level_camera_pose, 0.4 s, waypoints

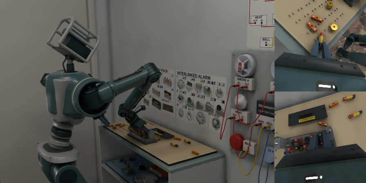R 40 577 1766, 61 72 34, 50 -1 -87, 18. L -223 618 2085, 63 72 -31, -45 0 -89, 13. Base. Camera 646, -1 19 98, 100 3 0
R510644692561572534550499413018 L444655771563572469455500411013 B500500500

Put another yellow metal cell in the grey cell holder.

R510640692 L445650771562572468456499410000
